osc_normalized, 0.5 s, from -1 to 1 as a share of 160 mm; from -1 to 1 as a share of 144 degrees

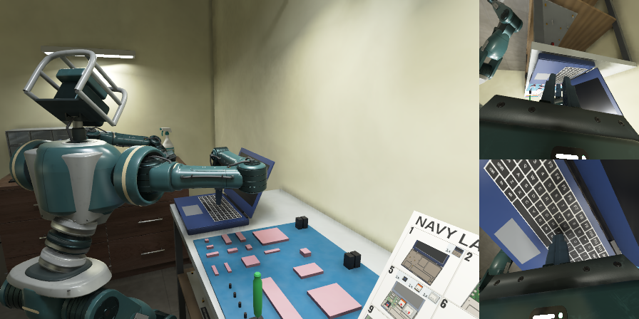R 388 -310 68, 14 13 -98, 30 -95 -8, 0. L 536 -7 121, -27 -68 -69, 79 -56 25, 15. Base. Camera -634 -749 490, 93 31 -21, 32 -95 -1

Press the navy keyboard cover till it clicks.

[-0.009, 0.198, 0.001, -0.025, 0.020, 0.063, 1.00, 0.000, 0.000, 0.000, 0.000, 0.000, 0.000, 0.74, 0.000, 0.000, 0.000]
